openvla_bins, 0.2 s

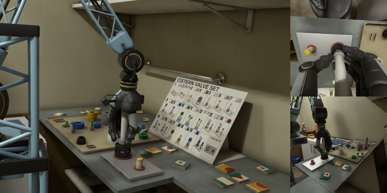R -74 145 1105, -9 97 22, -53 -24 81, 30, tips 0 -27 176, 30 20 177, 0 27 178, -30 20 177. Base. Camera 447, 6 -98 -19

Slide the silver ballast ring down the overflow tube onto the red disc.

128 128 128 128 128 128 26 128 127 128 128 128 128 128 129 128 128 128 128 128 128 128
